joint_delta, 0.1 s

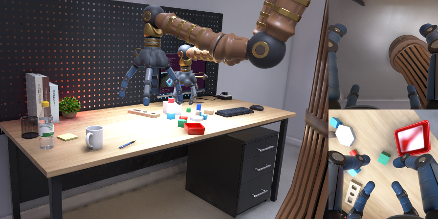R joints 56 11 -19 80 -9 -84 -81, 472 -661 921, -5 -24 -97, 71 67 -20, 76, tips 0 -52 178, 43 0 177, 0 43 177, -43 0 177. L joints -27 16 -2 92 0 -108 118, 587 -29 1058, 0 0 -100, 0 -100 0, 195, tips 0 110 179, 110 0 179, 0 -110 179, -110 0 179. Torso joints 692. Camera 434 1102 1279, 9 -97 -23, -99 -10 5

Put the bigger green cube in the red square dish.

R493511504459483529560504t500503501i506500502m500506502r494500502
